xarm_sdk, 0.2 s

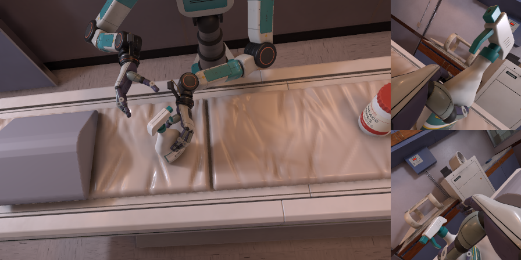R 526 -218 1048, 74 64 -22, 66 -75 3, 93, tips 15 -10 122, 21 103 119, 4 105 123, -12 105 120, -28 102 98. L 607 -163 898, 64 -72 -26, -76 -64 -10, 52, tips 16 -13 123, 21 -80 123, 3 -80 123, -13 -78 120, -28 -76 107. Camera 1008 32 1800, -43 -10 -90, 4 99 -13
right.set_servo_cartesian([526.0, -218.1, 1047.8, 171.0, -77.4, 50.1])
right.set_gripper_position(850)
right.move_thumb(14.8, -10.0, 121.7)
right.move_index(21.1, 103.2, 118.7)
right.move_middle(3.9, 105.0, 122.7)
right.move_ring(-12.4, 105.0, 119.6)
right.move_little(-28.0, 101.7, 98.3)
left.set_servo_cartesian([607.1, -163.3, 898.3, -159.9, -73.9, -69.3])
left.set_gripper_position(472)
left.move_thumb(16.0, -13.3, 122.7)
left.move_index(21.2, -80.2, 122.8)
left.move_middle(3.3, -79.7, 123.3)
left.move_ring(-12.9, -78.2, 119.9)
left.move_little(-28.0, -75.5, 107.2)

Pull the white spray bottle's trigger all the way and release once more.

right.set_servo_cartesian([526.2, -218.1, 1047.7, 171.0, -77.4, 50.0])
right.move_thumb(14.8, -10.2, 121.7)
right.move_index(21.1, 103.2, 118.6)
right.move_middle(3.9, 105.4, 122.6)
right.move_ring(-12.3, 105.2, 119.5)
right.move_little(-27.9, 101.7, 98.9)
left.set_servo_cartesian([607.2, -162.7, 897.6, -160.6, -73.8, -68.5])
left.set_gripper_position(469)
left.move_thumb(15.8, -14.8, 122.3)
left.move_index(21.3, -80.8, 122.9)
left.move_middle(3.5, -80.4, 123.3)
left.move_ring(-12.7, -79.6, 119.9)
left.move_little(-28.0, -76.3, 107.2)
